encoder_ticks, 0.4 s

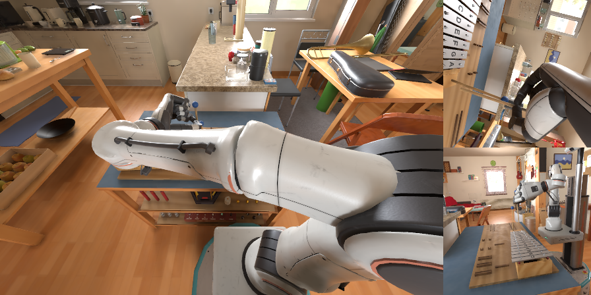R joints -65 -6 116 -103 92 7, 468 245 1002, 50 -76 -40, 84 54 4, 0, tips 25 55 154, 27 76 157, 9 64 89, -14 61 79, -31 60 73. Torso joints 284. Base. Head 0 48. Camera 19 157 1349, 67 0 -74, 0 -100 0
1312,1977,3372,874,3092,2124,0,25,55,154,27,76,157,9,64,89,-14,61,79,-31,60,73,284,0,0,2048,2049,2593

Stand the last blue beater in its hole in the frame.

1292,2002,3441,838,3099,2197,0,25,61,151,28,70,154,9,64,89,-14,62,79,-30,59,73,284,0,0,2048,2050,2594
